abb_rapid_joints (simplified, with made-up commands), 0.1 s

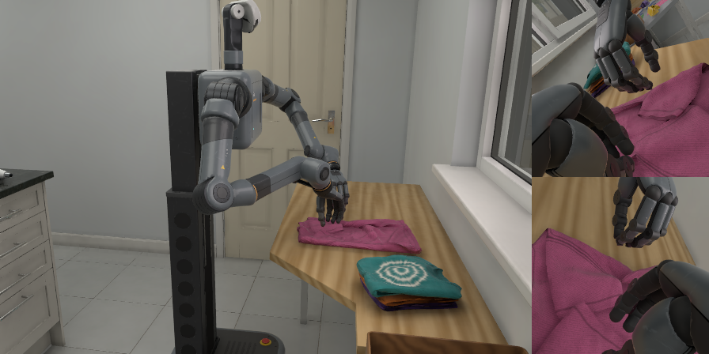R joints -4 37 -41 130 29 -63 -8, 379 -62 76, 0 -1 -100, 51 86 -1, 29, tips 16 24 124, 26 69 125, 6 70 125, -15 70 121. L joints 35 75 -78 127 70 -9 -19, 406 95 80, 9 -28 -95, -31 90 -30, 1, tips 17 -41 121, 24 -57 124, 6 -60 124, -14 -60 121. Torso joints 746. Base. Camera 377 -1522 614, -14 96 -26, 99 14 0
T_ROB_R: MoveAbsJ [-4.1,37.3,-41.3,130.0,28.9,-63.1,-7.8], v10, fine, tool0;
T_ROB_R: g_MoveTo 29.2;
T_ROB_R: Set_thumb [16.4,23.7,123.7];
T_ROB_R: Set_index [25.6,69.4,124.6];
T_ROB_R: Set_middle [5.6,69.5,124.6];
T_ROB_R: Set_ring [-14.7,70.4,121.4];
T_ROB_L: MoveAbsJ [34.9,75.2,-78.5,126.6,70.0,-8.7,-19.4], v10, fine, tool0;
T_ROB_L: g_MoveTo 1.2;
T_ROB_L: Set_thumb [17.5,-41.0,121.2];
T_ROB_L: Set_index [24.4,-57.2,123.6];
T_ROB_L: Set_middle [5.6,-60.1,123.8];
T_ROB_L: Set_ring [-13.7,-60.1,121.2];
Set_torso [746.1];
Set_base [0.0,0.0,0.0];

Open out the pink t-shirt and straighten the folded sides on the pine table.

T_ROB_R: MoveAbsJ [-2.9,33.5,-44.0,127.0,23.9,-64.2,-4.4], v200, fine, tool0;
T_ROB_R: g_MoveTo 29.5;
T_ROB_R: Set_thumb [16.5,23.8,123.7];
T_ROB_R: Set_index [25.4,68.9,124.6];
T_ROB_R: Set_middle [5.6,69.6,124.5];
T_ROB_R: Set_ring [-14.6,70.0,121.3];
T_ROB_L: MoveAbsJ [33.1,72.0,-77.8,124.1,68.1,-7.5,-18.8], v150, fine, tool0;
T_ROB_L: g_MoveTo 8.2;
T_ROB_L: Set_thumb [17.0,-35.6,123.1];
T_ROB_L: Set_index [24.4,-59.2,124.0];
T_ROB_L: Set_middle [5.6,-60.9,124.1];
T_ROB_L: Set_ring [-13.8,-58.8,121.2];
